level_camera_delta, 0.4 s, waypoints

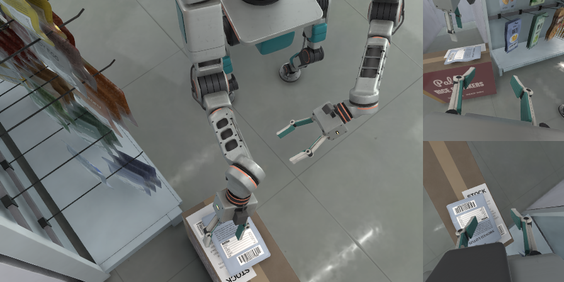R 26 1291 228, -19 88 -43, -91 -32 -25, 90. L 233 1316 516, -81 45 -38, -27 29 92, 95. Camera 1798, -1 93 38, 100 1 0

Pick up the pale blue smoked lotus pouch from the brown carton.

R502513495497501499500 L502517494498500499500
